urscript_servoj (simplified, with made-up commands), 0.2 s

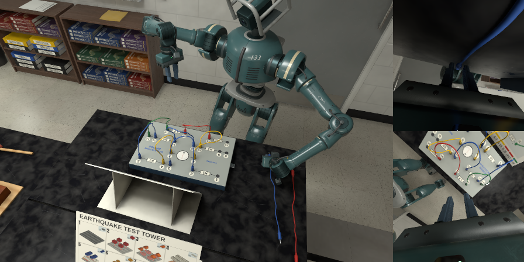R joints 114 52 -83 107 -65 102 -15, 401 -200 1170, 4 14 -99, 97 -25 0, 26. L joints 60 64 -95 93 -62 88 -130, 259 291 815, -68 -40 -62, 50 -86 0, 21. Torso joints 407. Base. Camera 1158 445 1883, -57 -38 -73, -58 82 2
right: servoj([1.9817, 0.9123, -1.4414, 1.8724, -1.1373, 1.7734, -0.2650])
right: rq_move(196)
left: servoj([1.0425, 1.1253, -1.6637, 1.6283, -1.0754, 1.5403, -2.2611])
left: rq_move(206)
set_torso([0.407])
set_base([0.000, 0.000, 0.0000])

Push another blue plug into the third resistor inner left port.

right: servoj([1.9821, 0.9111, -1.4412, 1.8711, -1.1369, 1.7741, -0.2646])
left: servoj([1.0403, 1.1251, -1.6652, 1.6287, -1.0790, 1.5346, -2.2607])
left: rq_move(254)
set_base([0.000, 0.000, 0.0001])
